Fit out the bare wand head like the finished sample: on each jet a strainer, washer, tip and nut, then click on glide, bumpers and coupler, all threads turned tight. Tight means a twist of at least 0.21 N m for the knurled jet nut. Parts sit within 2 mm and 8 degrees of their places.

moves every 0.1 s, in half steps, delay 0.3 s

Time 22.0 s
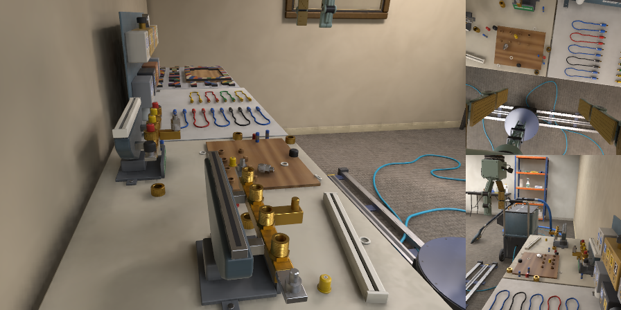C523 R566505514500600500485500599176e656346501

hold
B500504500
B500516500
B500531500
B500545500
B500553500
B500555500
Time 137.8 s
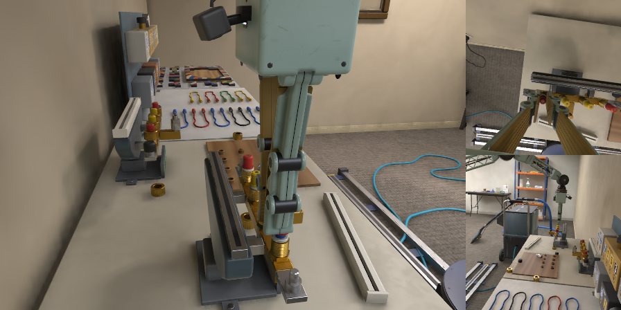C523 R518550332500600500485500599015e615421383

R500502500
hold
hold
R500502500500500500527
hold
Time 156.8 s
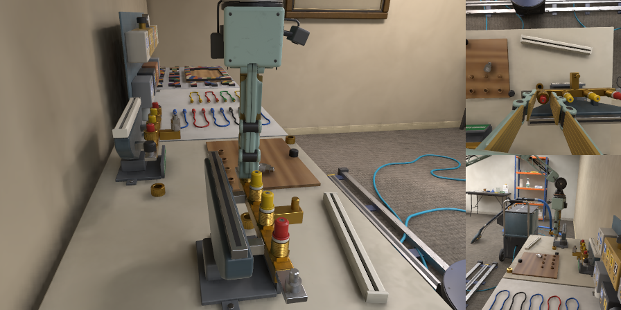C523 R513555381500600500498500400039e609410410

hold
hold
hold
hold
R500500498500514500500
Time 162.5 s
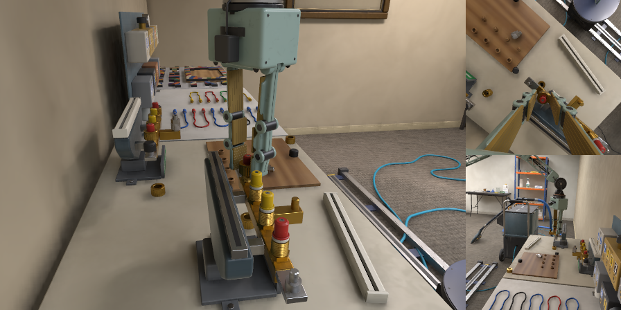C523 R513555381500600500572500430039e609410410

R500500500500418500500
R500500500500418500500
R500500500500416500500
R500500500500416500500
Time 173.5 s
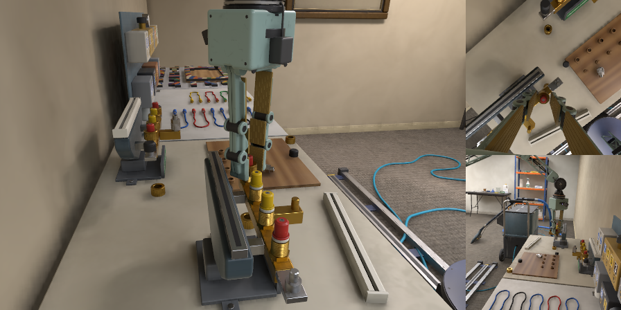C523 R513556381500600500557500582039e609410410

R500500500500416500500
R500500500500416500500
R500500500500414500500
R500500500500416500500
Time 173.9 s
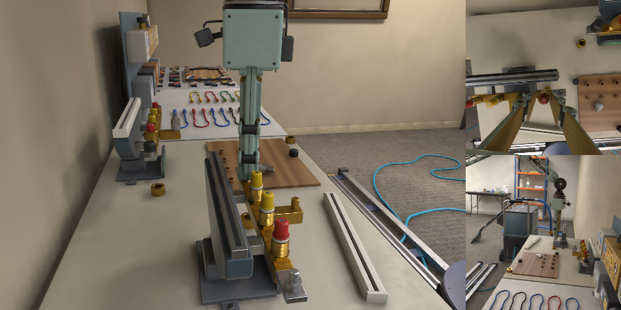C523 R513556381500600500499500600039e609410410

R500500502500416500500
R500500502500416500500
R500498500500414500500
R500500500500416500500
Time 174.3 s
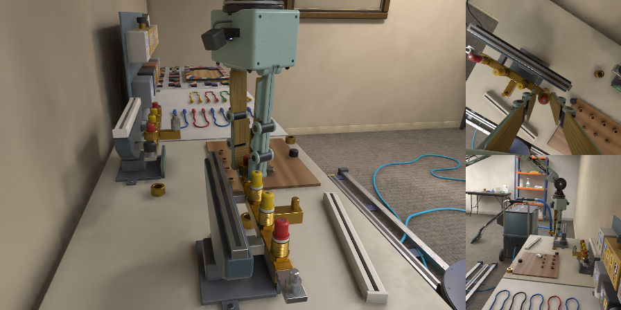C523 R513556381500600500441500581039e609410410

R500500500500416500500
R500500500500416500500
R500500500500416500500
R500502500500416500500
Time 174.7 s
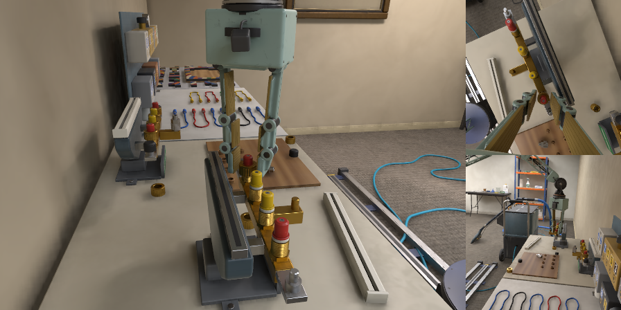C523 R513555381500600500405500531039e609410410

R500500500500416500500
R500500500500416500500
R500500500500418500500
R500500500500428500500
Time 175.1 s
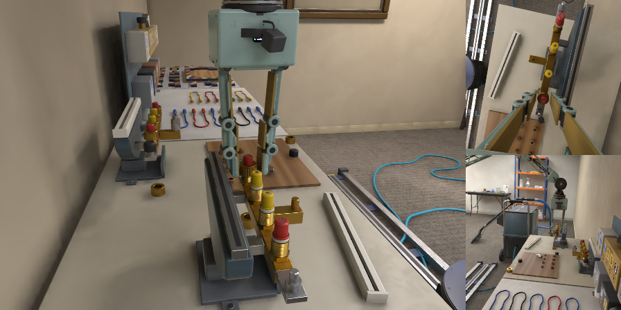C523 R512556381500600500404500470039e609410410

R502500500500442500500
R502500500500468500500
R500500500500490500500
hold
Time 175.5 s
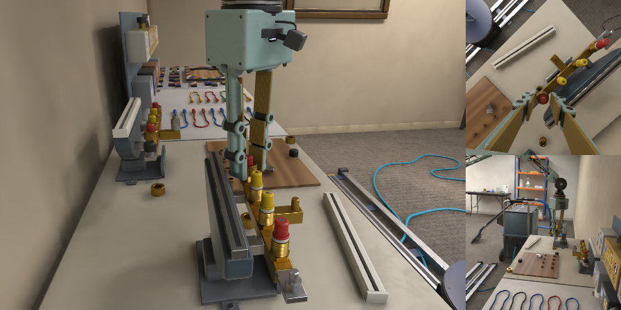C523 R512556381501600500436500423039e609410410

hold
R500500500500500500483
hold
hold
hold
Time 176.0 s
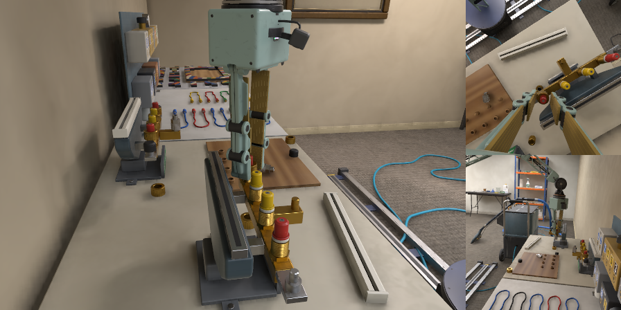C523 R513555381500600500448500414039e609410410

hold
hold
R500500500500508500500
R500500500500538500500
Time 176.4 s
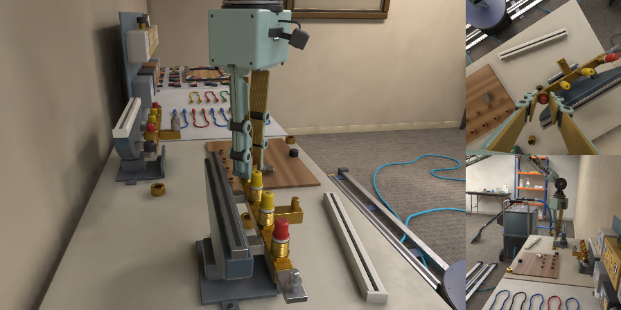C523 R513555381500600500449500414030e609410410

R500500500500568500500
R500500500500584500500
R500500500500586500500
R500500500500584500500
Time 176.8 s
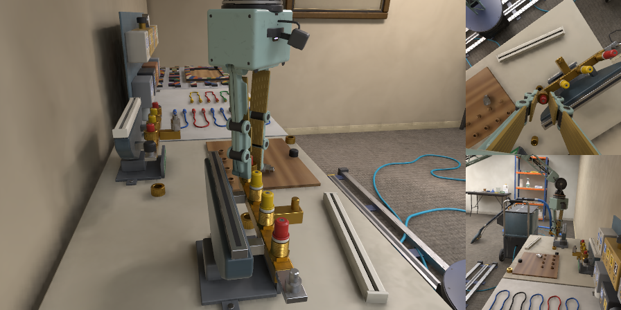C523 R513555381500600500439500420030e609410410

R500500500500584500500
R500500500500584500500
R500502500500586500500
R500502500500586500500
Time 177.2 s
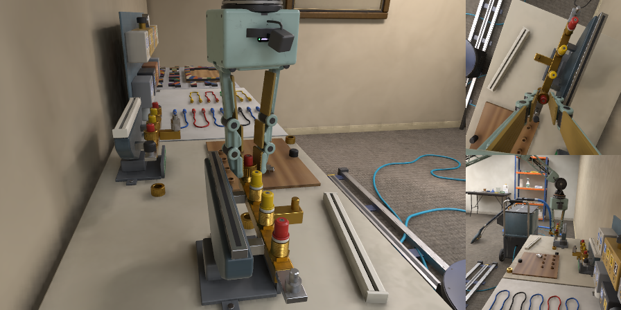C523 R513555381500600500405500470030e609410410

R500502500500586500500
R500502500500584500500
R500502500500584500500
R500502498500584500500
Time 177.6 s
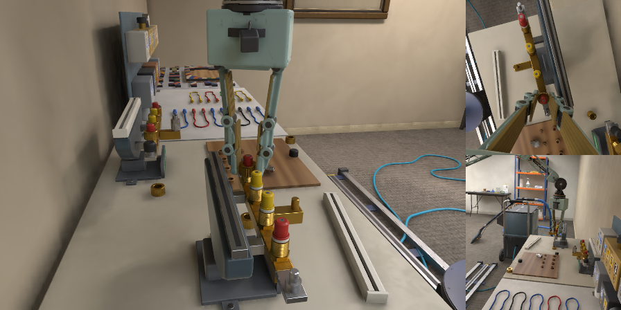C523 R513556381500600500405500531030e609410410

R500502498500586500500
R500502498500586500500
R500502500500584500500
R500502500500584498500
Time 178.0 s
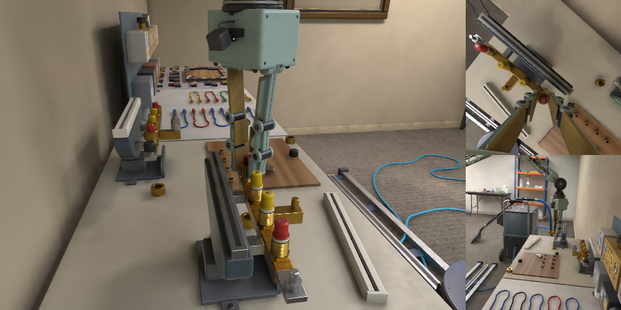C523 R513556381500600500441500580030e609410411

R500502498500584498500
R500502498500584500500
R500502498500584500500
R500502498500586500500
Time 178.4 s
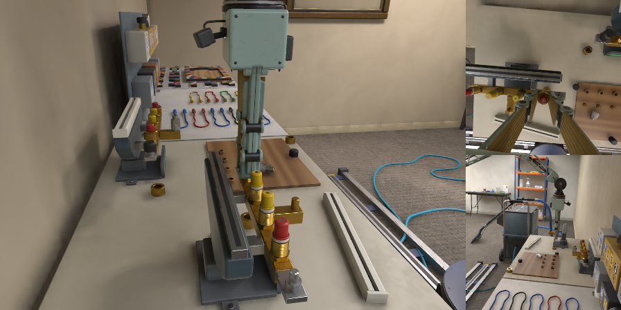C523 R512556381500600500498500600030e609410411

R500502498500586500500
R500502498500586500500
R500502498500584500500
R500502498500584500500
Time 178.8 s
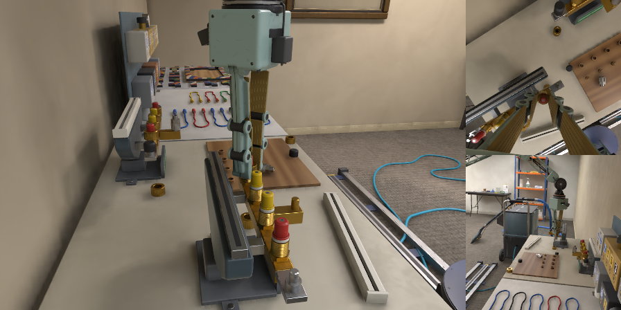C523 R512556381500600500557500582030e609410410

R500502498500584500500
R500502498500586500500
R500502498498582500500
R500502498498574500500
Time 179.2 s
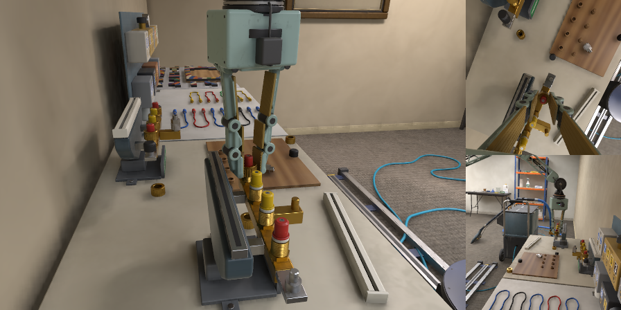C523 R513556381500600500594500534030e609410410

R500502498500564500500
R500502498500556498500
R500500498500546498500
R500500500498538500500
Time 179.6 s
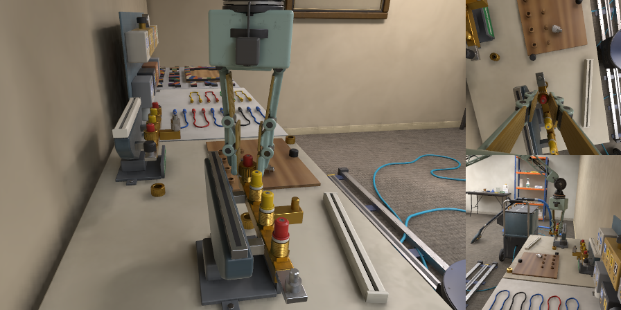C523 R513556381500600500597500477030e609410410

R502502500500526502500
R502502500500514500500
hold
R500500500500504498500
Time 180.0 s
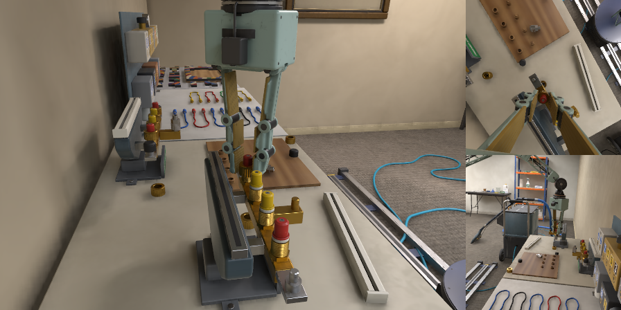C523 R512556381500600500585500447030e609410410

hold
R502500500500502500510
hold
hold
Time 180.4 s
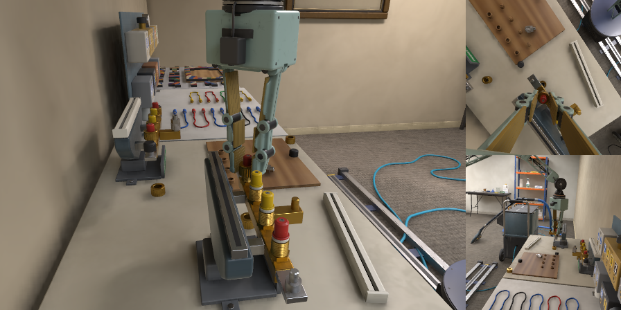C523 R512556381500600500582500443030e609410410

R500500500
hold
R498486500
R500466500
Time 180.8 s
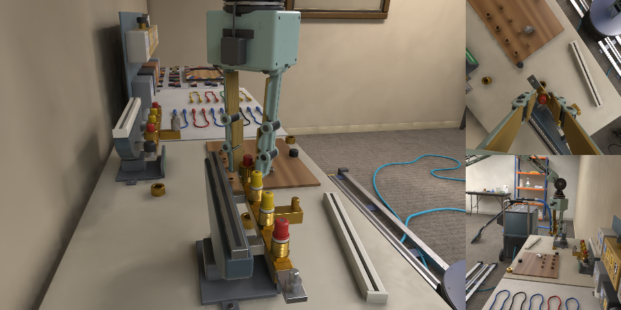C523 R513556381500600500582500442041e609410410

R506448518500492500500
R516446547500476500500
R526464575498464498500
R532488595498456498500
R535512600500450498500
